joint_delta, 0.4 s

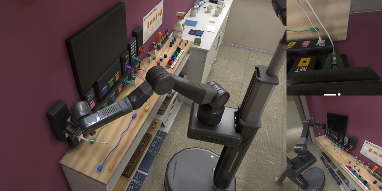R joints -41 64 37 -22 65 58, 733 407 185, 42 -8 -90, 18 98 0, 11. Torso joints 523. Base. Camera 207 1035 1113, 18 -72 -67, -97 -25 0

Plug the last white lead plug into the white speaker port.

R515532434507523473489 B500500501
